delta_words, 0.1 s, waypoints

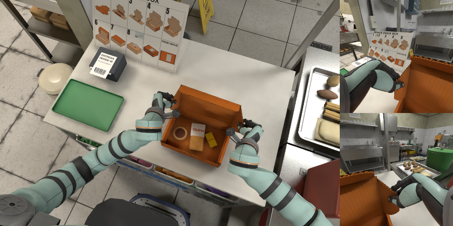R 233 793 282, -24 72 65, 94 1 34, 0, tips 15 30 104, 23 42 105, 4 40 104. L -3 791 370, 61 72 33, 48 -1 -87, 0, tips 16 -34 104, 18 -47 106, 4 -43 104. Base. Camera 978, -2 93 38, 100 2 0

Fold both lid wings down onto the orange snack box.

R left 21 down 7 near 5 tipaway 2 cw 4 tipright 1t500514495i494489495m500496498 L right 11 down 5 near 17 tipaway 2 ccw 3 tipright 1t501485494i499514494m500503498 B500500500
